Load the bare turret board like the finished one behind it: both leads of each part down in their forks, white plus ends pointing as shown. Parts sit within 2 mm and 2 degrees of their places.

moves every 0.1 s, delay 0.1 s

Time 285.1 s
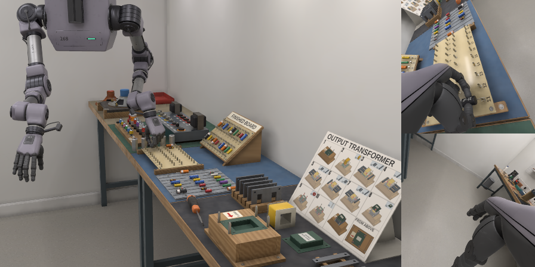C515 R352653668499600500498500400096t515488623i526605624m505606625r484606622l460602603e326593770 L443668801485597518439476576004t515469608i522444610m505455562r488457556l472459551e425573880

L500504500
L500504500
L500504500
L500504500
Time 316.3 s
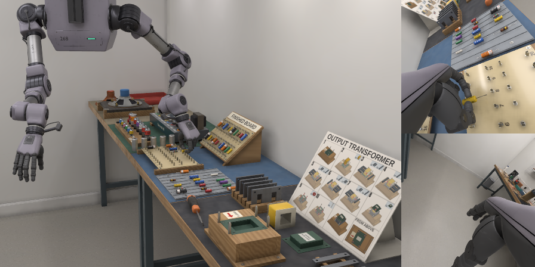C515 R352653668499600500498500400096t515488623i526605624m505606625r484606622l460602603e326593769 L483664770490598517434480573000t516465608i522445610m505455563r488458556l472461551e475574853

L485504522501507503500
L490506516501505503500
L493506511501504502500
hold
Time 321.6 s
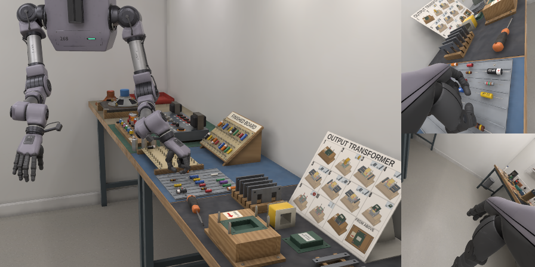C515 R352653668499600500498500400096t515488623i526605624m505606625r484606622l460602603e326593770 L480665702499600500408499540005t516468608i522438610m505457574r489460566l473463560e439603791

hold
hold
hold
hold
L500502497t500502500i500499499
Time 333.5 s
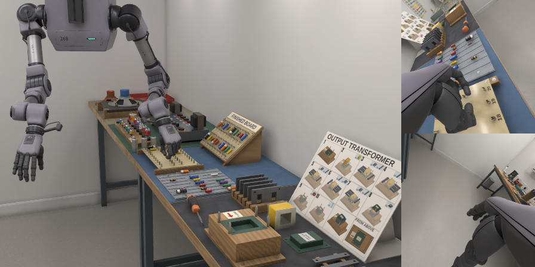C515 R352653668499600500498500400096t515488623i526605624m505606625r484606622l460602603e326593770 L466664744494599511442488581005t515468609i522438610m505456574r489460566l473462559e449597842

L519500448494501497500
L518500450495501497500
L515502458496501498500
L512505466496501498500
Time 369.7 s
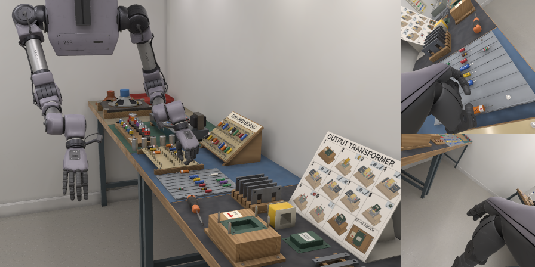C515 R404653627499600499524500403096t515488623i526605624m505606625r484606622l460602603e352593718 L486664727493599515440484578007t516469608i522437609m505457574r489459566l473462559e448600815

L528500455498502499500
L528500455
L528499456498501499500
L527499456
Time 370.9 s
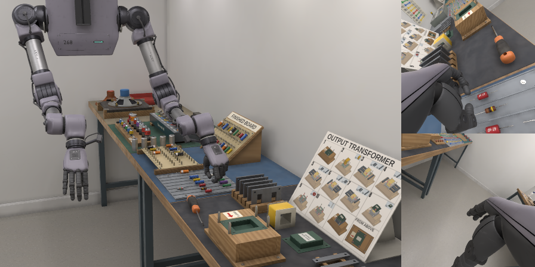C515 R404653627499600499524500403096t515488623i526605624m505606625r484606622l460602603e352593718 L513666685495599511443488582007t516469608i522437609m505457574r489459566l473462559e462601769

hold
L499503498
L498506496500499499500t500498499i500503499m500500499r500500499
L495509492t500499500i500501500m500499500r500500501
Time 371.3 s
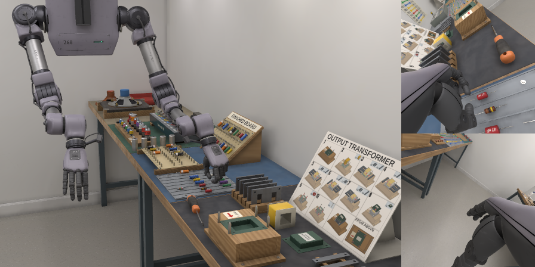C515 R404653627499600500524500403096t515488623i526605624m505606625r484606622l460602603e352593718 L512667685495599511443488581007t516469608i522438609m505457574r489459566l473462559e461601769

L493511490t500499500i500501500m500499500
L494512491t500497499i500503499m500500499r500500499l500500499
L497513494500499499500t500500501i500500501m500501500r500501500l500500501
L498512497i500499501l500500501
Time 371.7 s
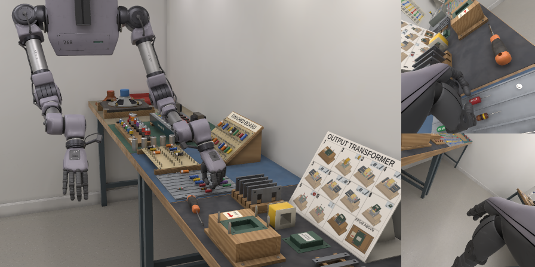C515 R404653627499600499524500403096t515488623i526605624m505606625r484606622l460602603e352593718 L510671681496599511442488581003t516467607i522440609m505456573r489460565l473462559e459601764

L499511500m500500501r500500501
L500508500t500501500
L501506500
hold
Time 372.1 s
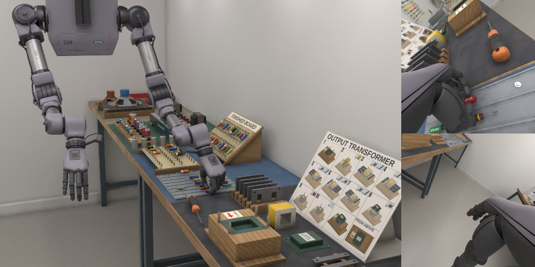C515 R404653627499600499524500403096t515488623i526605624m505606625r484606622l460602603e352593718 L510675681496599511442489580005t516468609i522439610m505456574r489460566l473462560e458601762

hold
L499501501
hold
Lt500498500i500501501
Lt500495500i500504500
Lt500495500i500505500
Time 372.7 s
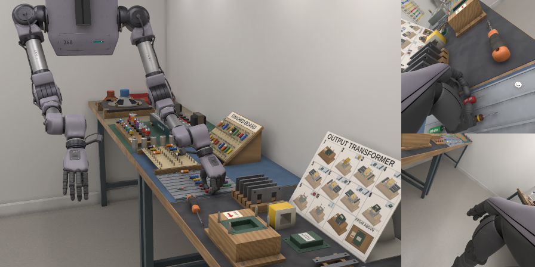C515 R404653627499600499524500403096t515488623i526605624m505606625r484606622l460602603e352593718 L510676681496599511442489581004t516468608i522440609m505456574r489460566l473462560e458601761

Lt500496500i500505500
Lt500501499i500500501
Lt501499498i500502498m500500499r500500499l500500499
Lt501496497i500504497m500500497r500500497l500500497
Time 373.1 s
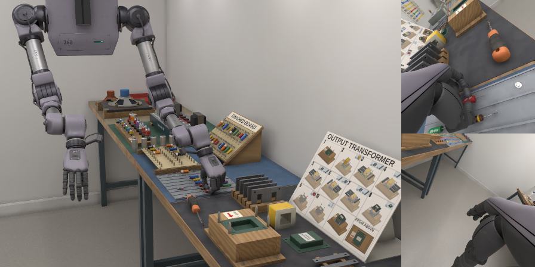C515 R404653627499600499524500403096t515488623i526605624m505606625r484606622l460602603e352593718 L510676681496599511442489581001t515465608i522443610m505456574r489460566l473462560e458601761

Lt501494497i500505497
L500500500m500500497r500500497
L500497500i500505498m500500497r500500497l500500498
L500493500t501494498m500500497l500500498
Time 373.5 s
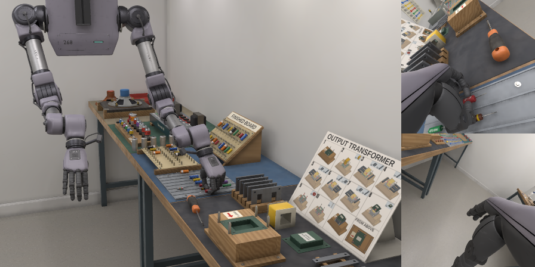C515 R404653627499600499524500403096t515488623i526605624m505606625r484606622l460602603e352593718 L510676681496599511442489580000t516465607i522443609m505456571r489460563l473462557e458601761

L500487500i500506497m500500497r500500497l500500498
L500482500m500500497l500500498
L498479504m500500497r500499497l500499498
L495478509
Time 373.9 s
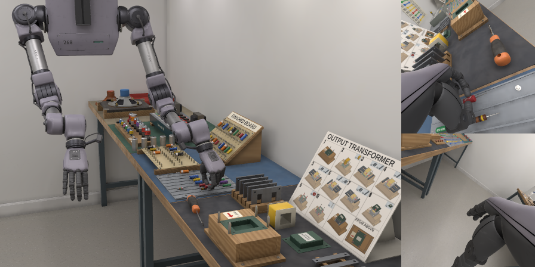C515 R404653627499600500524500403096t515488623i526605624m505606625r484606622l460602603e352593718 L510670681496599511442489581000t516465608i522443609m505456567r489460559l473462554e458601764

L490483519501500501500m500500497r500499498l500499498
L484490528
L479497537502501502500m500499498r500499498l500499498
L476500542502501502500
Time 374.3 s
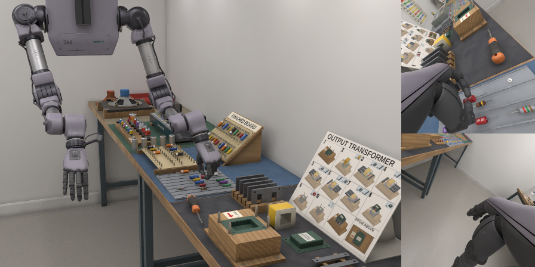C515 R404653627499600500524500403096t515488623i526605624m505606625r484606622l460602603e352593718 L505664690496599512442488580000t516465608i522443609m505456564r488458557l473461552e457603774

L475501544502500502500
L473501546502500502500
L472500547502501502500
L472500548503501502500
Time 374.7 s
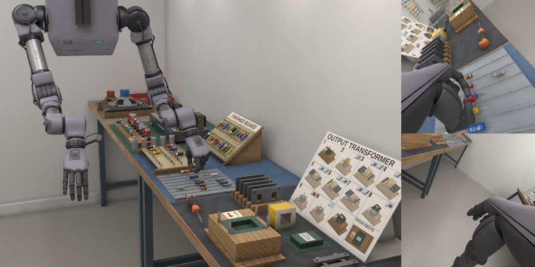C515 R404653627499600500524500403096t515488623i526605624m505606625r484606622l460602603e352593718 L493664708493599514443484580000t516465608i522443609m505455563r488458556l472460551e453604794

L473501548
L472501549502500502500
L472501549502500502500
L472500548502500502500
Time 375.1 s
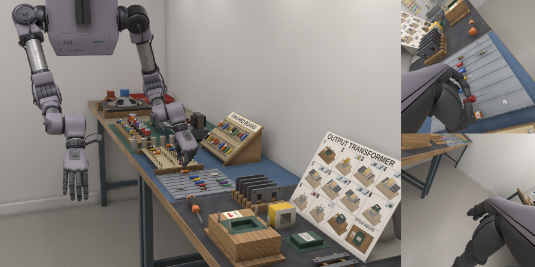C515 R404653627499600500524500403096t515488623i526605624m505606625r484606622l460602603e352593718 L482664728492598517444481580000t516465608i522443609m505455563r488458556l472460551e446601814

L472500548502501502500
L472501549503501502500
L472501549
L472501548502500501500
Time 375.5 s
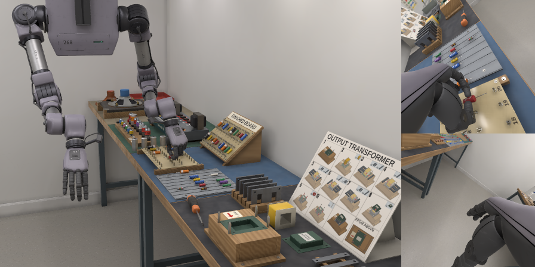C515 R404653627499600500524500403096t515488623i526605624m505606625r484606622l460602603e352593718 L470664748490597520445477580000t516465608i522443609m505455563r488458556l472460551e437593831

L474501544502500502500
L477501539502500502500
L482502533
L484503527501500501500
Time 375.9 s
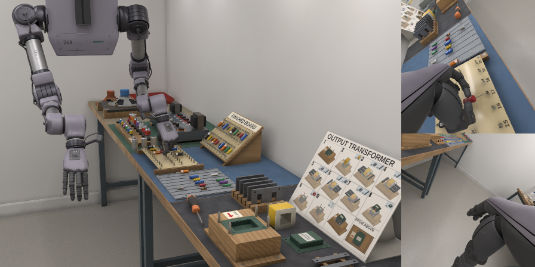C515 R404653627499600500524500403096t515488623i526605624m505606625r484606622l460602603e352593718 L459664766488597523445475580000t516465608i522443609m505455563r488458556l472460551e425583844

L489505519t500495499i499507496r500499500l500499500
L493506512501500501500
L497504506
L499501501
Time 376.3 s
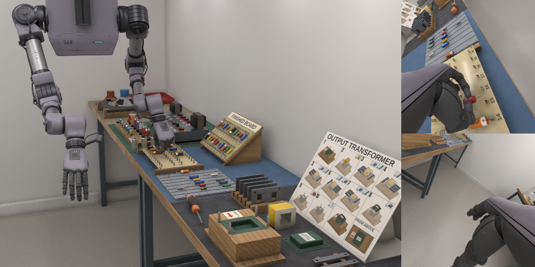C515 R404653627499600500524500403096t515488623i526605624m505606625r484606622l460602603e352593718 L455666773487596524445473579000t515465609i522444609m505455563r488457556l472460551e420577849

L500500500
Lt501494497
L500501501
L499503503499501501500
L499505506498502502500
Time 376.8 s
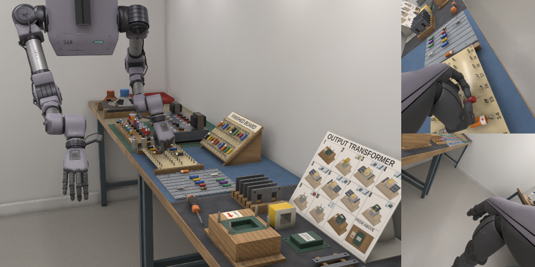C515 R404653627499600499524500403096t515488623i526605624m505606625r484606622l460602603e352593718 L455666774487596524445473579000t515465608i522444609m505455563r488457556l472459551e420577849

L499505506
L500505503
L499505500
L500505499
